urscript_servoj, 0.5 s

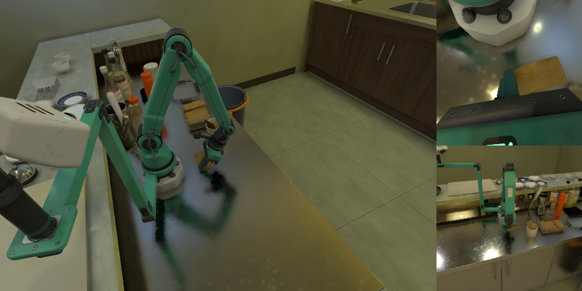R joints -1 23 141 49 0, 162 3 839, -55 -1 -83, -2 100 0, 0. Camera 184 -698 1571, 6 74 -67, 98 -16 -8
servoj([-0.0163, 0.4047, 2.4569, 0.8629, -0.0044])
rq_move(255)

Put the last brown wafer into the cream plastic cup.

servoj([-0.0199, 0.4541, 2.3492, 0.9184, -0.0013])
